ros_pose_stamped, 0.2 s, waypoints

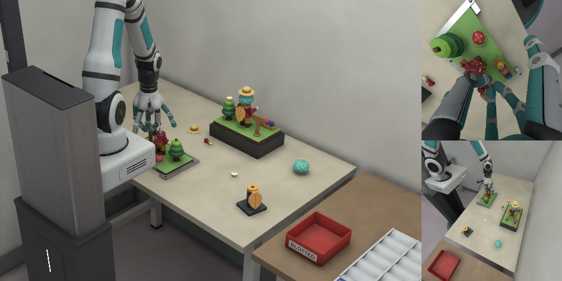R 393 179 110, -4 0 -100, 6 100 0, 8, tips 0 -12 146, 89 -29 145, 6 9 145, -8 10 146, -89 -29 145. Base. Camera -848 -1222 1176, 64 57 -51, 67 -74 2
pose: {position: {x: 0.3927, y: 0.1794, z: 0.1096}, orientation: {x: -0.028, y: -0.999, z: -0.002, w: 0.018}}
gripper: {position: 0.0083}
thumb: {thumb_x: 0.0000, thumb_y: -0.0125, thumb_z: 0.1456}
index: {index_x: 0.0892, index_y: -0.0286, index_z: 0.1450}
middle: {middle_x: 0.0061, middle_y: 0.0092, middle_z: 0.1450}
ring: {ring_x: -0.0080, ring_y: 0.0101, ring_z: 0.1455}
little: {little_x: -0.0892, little_y: -0.0290, little_z: 0.1455}
base: {forward: 0.0000, left: 0.0000, turn_left: 0.000}

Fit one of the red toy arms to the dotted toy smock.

pose: {position: {x: 0.3921, y: 0.1790, z: 0.1067}, orientation: {x: -0.028, y: -0.999, z: -0.002, w: 0.018}}
gripper: {position: 0.0000}
thumb: {thumb_x: 0.0000, thumb_y: -0.0003, thumb_z: 0.1383}
index: {index_x: 0.0889, index_y: -0.0284, index_z: 0.1452}
middle: {middle_x: 0.0004, middle_y: 0.0020, middle_z: 0.1400}
ring: {ring_x: -0.0015, ring_y: -0.0016, ring_z: 0.1375}
little: {little_x: -0.0891, little_y: -0.0290, little_z: 0.1455}
base: {forward: 0.0000, left: 0.0001, turn_left: 0.000}
